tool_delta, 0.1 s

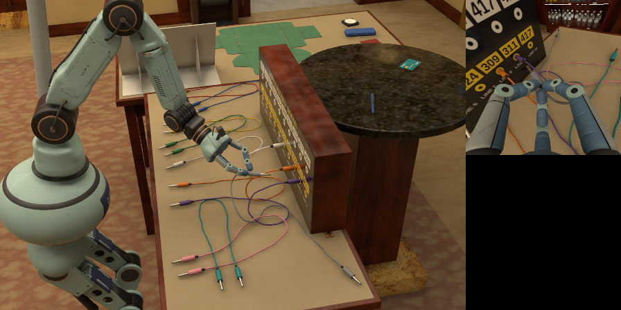R -6 958 1253, 73 48 -49, -68 60 -42, 6, tips 0 -16 147, 8 1 145, -8 2 144. Base. Camera 1085, -2 58 81, 100 4 0

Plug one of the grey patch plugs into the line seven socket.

R455479470512499480494t500500500i486498493m512499494 B500500500
